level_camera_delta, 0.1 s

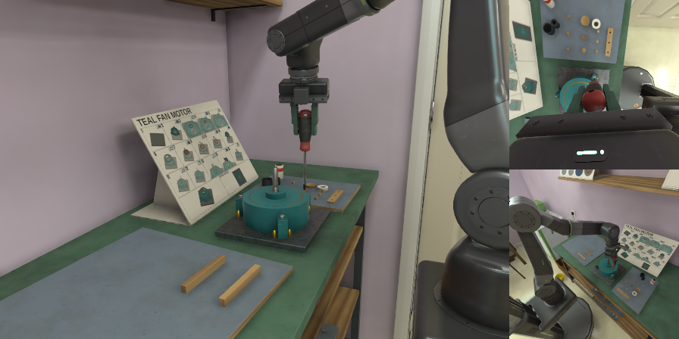R 119 174 931, 6 98 18, 96 -1 -30, 33. Base. Camera 403, -1 28 96, 100 3 0

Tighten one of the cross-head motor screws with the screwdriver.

R499479499501480500490 B500500500
